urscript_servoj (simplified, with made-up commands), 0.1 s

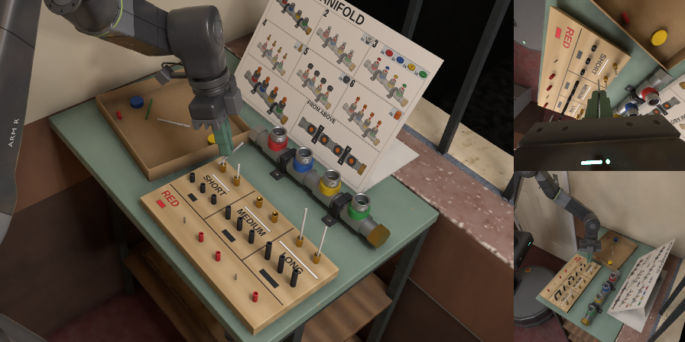R joints -5 48 82 -20 55 -84, 602 -74 126, -4 -29 -96, 98 19 -10, 3. Torso joints 471. Base. Camera -67 -443 855, 63 29 -72, 47 -88 7
servoj([-0.0940, 0.8452, 1.4284, -0.3519, 0.9642, -1.4662])
rq_move(249)
set_torso([0.471])
set_base([0.000, 0.000, 0.0000])

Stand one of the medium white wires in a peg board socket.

servoj([-0.0658, 0.8471, 1.5210, -0.5824, 0.9130, -1.2628])
rq_move(255)
set_base([0.000, 0.000, -0.0002])
